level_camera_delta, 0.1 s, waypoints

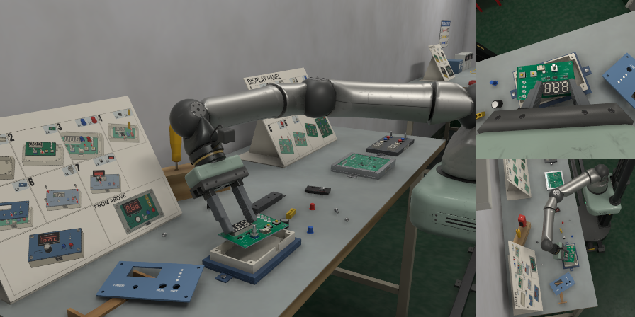R 0 354 786, 43 80 -42, -73 3 -68, 49. Base. Camera 422, 0 28 96, 100 0 0

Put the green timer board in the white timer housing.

R502516490496475501490
